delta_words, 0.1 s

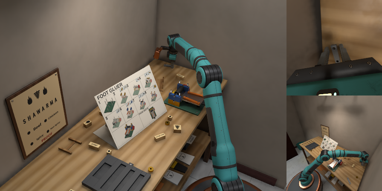R 239 1092 1922, 4 98 19, -21 20 -96, 33. Base. Camera 1110, 1 58 81, 100 -2 0

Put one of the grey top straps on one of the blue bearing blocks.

R right 0 close 25 B500500500
